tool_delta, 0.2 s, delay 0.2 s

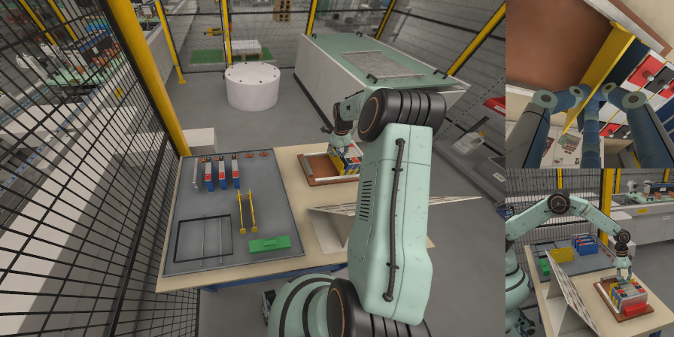R 416 599 583, 26 97 3, 96 -26 13, 0, tips 0 -7 146, 6 5 145, -4 5 146. Base. Camera 705, 0 77 64, 100 0 0

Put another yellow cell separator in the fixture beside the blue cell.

R501501504500500500508t500508496i490494494m510494494 B500500500
